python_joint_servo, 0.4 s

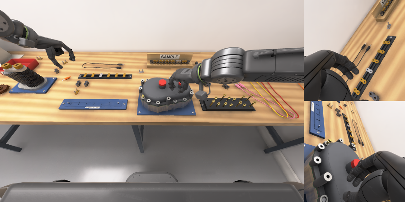R joints 122 55 -118 134 71 -42 38, 439 -98 1017, 16 1 -99, 64 76 11, 16, tips 12 25 105, 20 54 105, 5 54 105, -9 35 55, -18 33 50. L joints 111 73 -97 95 98 -65 0, 543 362 1071, 0 -1 -100, -92 39 0, 46, tips 13 -10 104, 20 -69 105, 5 -68 105, -8 -34 55, -18 -32 50. Torso joints 687. Base. Head 0 53. Camera 128 1 1349, 60 0 -80, 0 -100 0
right.servo_j([2.124, 0.961, -2.051, 2.332, 1.234, -0.740, 0.666])
right.gripper.move(0.016)
right.move_thumb(0.012, 0.025, 0.105)
right.move_index(0.020, 0.054, 0.105)
right.move_middle(0.005, 0.054, 0.105)
right.move_ring(-0.009, 0.035, 0.055)
right.move_little(-0.018, 0.033, 0.050)
left.servo_j([1.931, 1.270, -1.698, 1.659, 1.705, -1.127, -0.003])
left.gripper.move(0.046)
left.move_thumb(0.013, -0.010, 0.104)
left.move_index(0.020, -0.069, 0.105)
left.move_middle(0.005, -0.068, 0.105)
left.move_ring(-0.008, -0.034, 0.055)
left.move_little(-0.018, -0.032, 0.050)
torso.move(0.687)
base.move(0.000, 0.000, 0.000)
head.move(0.002, 0.921)

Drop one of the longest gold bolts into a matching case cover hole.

right.servo_j([2.193, 1.373, -2.165, 2.261, 1.621, -0.755, -0.015])
right.move_thumb(0.012, 0.026, 0.105)
right.move_ring(-0.009, 0.034, 0.056)
right.move_little(-0.017, 0.033, 0.050)
left.servo_j([1.931, 1.268, -1.698, 1.657, 1.704, -1.129, -0.002])
left.move_thumb(0.012, -0.010, 0.104)
left.move_middle(0.005, -0.069, 0.105)
left.move_ring(-0.008, -0.033, 0.055)
